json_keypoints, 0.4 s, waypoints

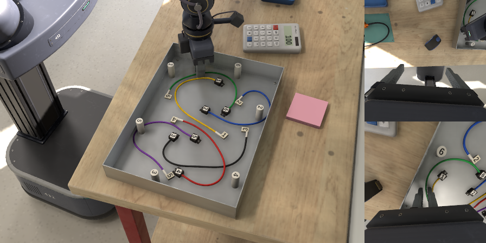R 563 -37 16, 0 0 -100, 57 -82 0, 11. L 431 124 174, 0 0 -100, 0 -100 0, 110. Camera 871 -722 784, -29 54 -79, 91 41 -5
{"right": {"points": [562.8, -37.4, 136.1, 554.0, -24.7, 16.1, 571.8, -50.1, 16.1]}, "left": {"points": [431.5, 123.9, 294.4, 431.3, 58.9, 174.4, 431.3, 188.9, 174.4]}}

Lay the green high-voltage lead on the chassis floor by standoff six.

{"right": {"points": [560.9, -38.6, 136.3, 555.3, -30.4, 16.3, 567.0, -46.6, 16.3]}, "left": {"points": [431.6, 123.9, 294.3, 431.5, 58.9, 174.2, 431.5, 188.9, 174.3]}}
